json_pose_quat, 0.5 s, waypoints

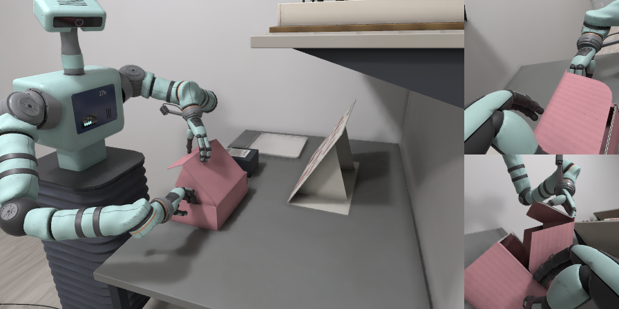R 494 -124 79, 7 63 -78, 8 77 63, 23, tips 12 22 104, 18 57 105, 4 59 106. L 459 9 183, -7 -12 -99, -88 48 1, 70, tips 12 2 104, 18 -81 105, 3 -80 105. Base. Camera 951 -812 578, -38 84 -39, 92 40 -3
{"right": {"position": [0.494, -0.124, 0.079], "rotation": [0.020, 0.049, 0.941, 0.333], "gripper": 0.023, "thumb": [0.012, 0.022, 0.104], "index": [0.018, 0.057, 0.105], "middle": [0.004, 0.059, 0.106]}, "left": {"position": [0.459, 0.009, 0.183], "rotation": [0.063, 0.508, -0.858, 0.032], "gripper": 0.070, "thumb": [0.012, 0.002, 0.104], "index": [0.018, -0.081, 0.105], "middle": [0.003, -0.080, 0.105]}, "base": [0.000, 0.000, 0.000]}

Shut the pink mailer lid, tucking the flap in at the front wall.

{"right": {"position": [0.494, -0.123, 0.074], "rotation": [0.021, 0.053, 0.945, 0.323], "gripper": 0.019, "index": [0.018, 0.056, 0.105], "middle": [0.004, 0.053, 0.106]}, "left": {"position": [0.467, 0.010, 0.143], "rotation": [-0.052, 0.501, -0.858, 0.101], "gripper": 0.069, "thumb": [0.014, 0.000, 0.104], "index": [0.018, -0.080, 0.105]}}
